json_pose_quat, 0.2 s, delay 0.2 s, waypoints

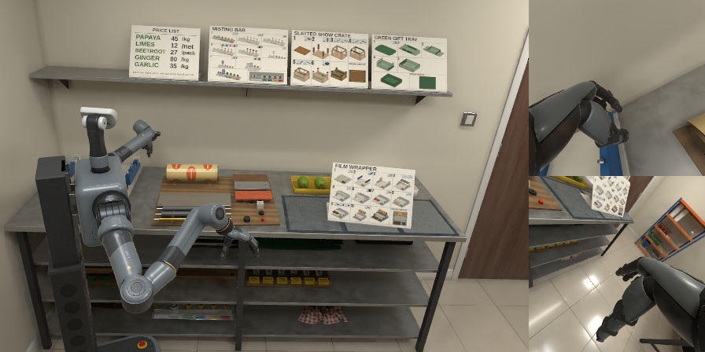R 489 -304 187, 0 -1 -100, 100 -1 0, 96, tips 17 -13 122, 29 106 123, 6 107 125, -18 107 121. L 332 824 150, 4 0 -100, -19 -98 -1, 20, tips 17 -21 124, 26 -71 125, 6 -44 75, -13 -40 67. Base. Camera 38 -1515 1131, 37 82 -43, 92 -38 6
{"right": {"position": [0.489, -0.304, 0.187], "rotation": [0.001, 0.710, 0.704, -0.003], "gripper": 0.096, "thumb": [0.017, -0.013, 0.122], "index": [0.029, 0.106, 0.123], "middle": [0.006, 0.107, 0.125], "ring": [-0.018, 0.107, 0.121]}, "left": {"position": [0.332, 0.824, 0.150], "rotation": [0.001, -0.995, 0.098, -0.020], "gripper": 0.020, "thumb": [0.017, -0.021, 0.124], "index": [0.026, -0.071, 0.125], "middle": [0.006, -0.044, 0.075], "ring": [-0.013, -0.040, 0.067]}, "base": [0.000, 0.000, 0.000]}

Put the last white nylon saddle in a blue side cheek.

{"right": {"position": [0.490, -0.304, 0.187], "rotation": [0.001, 0.707, 0.707, -0.003]}, "left": {"position": [0.396, 0.725, 0.148], "rotation": [-0.015, -0.986, 0.161, -0.042], "ring": [-0.013, -0.041, 0.066]}}
